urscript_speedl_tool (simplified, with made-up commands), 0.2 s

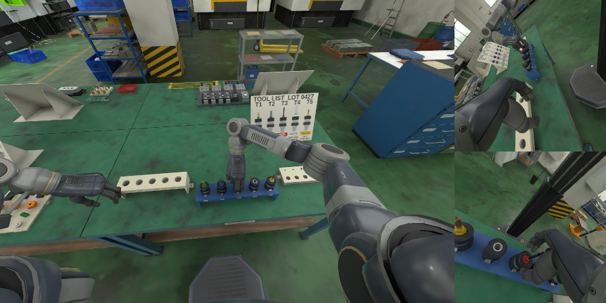R 51 585 324, 0 100 0, -5 0 -100, 46, tips 15 17 124, 24 79 125, 6 77 125, -10 41 64, -22 40 56. L -399 488 195, 0 100 0, -94 0 -34, 40, tips 15 -19 124, 24 -74 125, 7 -74 125, -10 -40 66, -21 -39 60. Base. Camera 743, 0 77 64, 100 0 0

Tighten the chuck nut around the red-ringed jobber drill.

right: speedl(in_tool([0.001, 0.002, 0.006, -0.01, 0.01, -1.62]), a=5)
right: rq_move(134)
right: set_thumb([0.000, 0.000, 0.000])
right: set_index([0.000, 0.000, 0.000])
right: set_middle([0.000, 0.000, 0.000])
right: set_ring([0.000, 0.000, 0.000])
right: set_little([0.000, 0.000, 0.000])
left: speedl(in_tool([0.000, 0.000, 0.000, 0.00, 0.00, 0.00]), a=5)
left: rq_move(148)
left: set_thumb([0.000, 0.000, 0.000])
left: set_index([0.000, 0.000, 0.000])
left: set_middle([0.000, 0.000, 0.000])
left: set_ring([0.000, 0.000, 0.000])
left: set_little([0.000, 0.000, 0.000])
set_base([0.000, 0.000, 0.00])
